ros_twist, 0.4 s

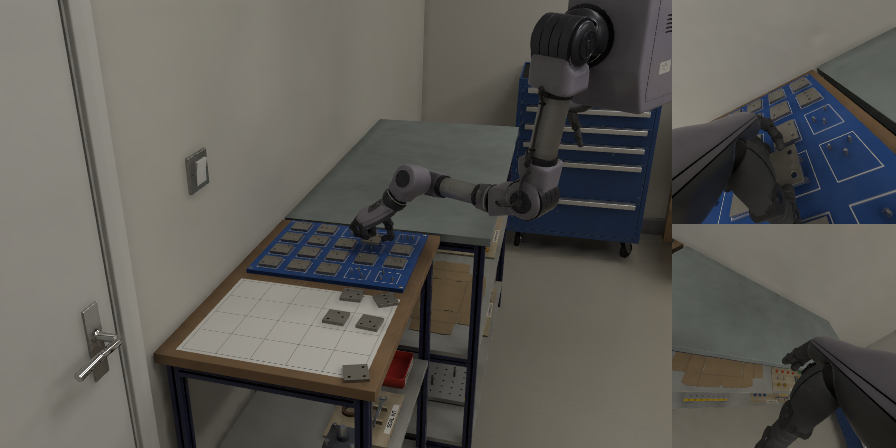R 363 -402 196, 0 0 -100, 100 0 0, 96, tips 15 -12 123, 26 105 124, 5 106 125, -16 106 122, -40 102 103. L 499 288 35, 8 -13 -99, -78 -63 2, 28, tips 14 -17 108, 24 -75 110, 5 -45 62, -12 -43 56, -28 -40 51. Base. Camera -676 1475 809, 68 -61 -40, -68 -74 -2

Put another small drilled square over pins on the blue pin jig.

right_twist: {linear: {x: 0.000, y: 0.000, z: 0.000}, angular: {x: 0.00, y: 0.00, z: 0.00}}
right_gripper: {position: 0.096}
right_thumb: {thumb_x: 0.000, thumb_y: 0.000, thumb_z: 0.000}
right_index: {index_x: 0.000, index_y: 0.000, index_z: 0.000}
right_middle: {middle_x: 0.000, middle_y: 0.000, middle_z: 0.000}
right_ring: {ring_x: 0.000, ring_y: 0.000, ring_z: 0.000}
right_little: {little_x: 0.000, little_y: 0.000, little_z: 0.000}
left_twist: {linear: {x: 0.001, y: -0.004, z: -0.004}, angular: {x: -0.02, y: 0.01, z: -0.02}}
left_gripper: {position: 0.013}
left_thumb: {thumb_x: 0.000, thumb_y: 0.000, thumb_z: 0.000}
left_index: {index_x: 0.000, index_y: 0.000, index_z: 0.000}
left_middle: {middle_x: 0.000, middle_y: 0.000, middle_z: 0.000}
left_ring: {ring_x: 0.000, ring_y: 0.000, ring_z: 0.000}
left_little: {little_x: 0.000, little_y: 0.000, little_z: 0.000}
cmd_vel: {linear: {x: 0.000, y: 0.000}, angular: {z: 0.000}}
